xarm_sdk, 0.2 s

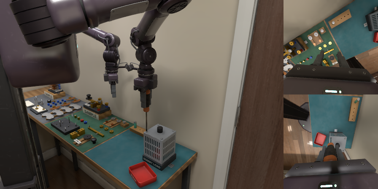R 396 43 296, 0 0 -100, 80 59 0, 29. L 313 341 248, 0 0 -100, -9 -100 0, 44. Base. Camera 116 -721 647, 30 88 -36, 94 -33 -1
right.set_servo_cartesian([396.0, 42.9, 296.2, 179.9, -0.2, 126.4])
right.set_gripper_position(223)
left.set_servo_cartesian([313.2, 341.1, 248.3, 179.9, 0.0, -5.1])
left.set_gripper_position(343)
base.move(0.0, 0.0, 0.0)

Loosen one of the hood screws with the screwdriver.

right.set_servo_cartesian([395.7, 41.9, 294.6, 180.0, -0.2, 153.0])
right.set_gripper_position(2)
left.set_servo_cartesian([313.8, 341.1, 248.0, 179.9, 0.1, -5.1])
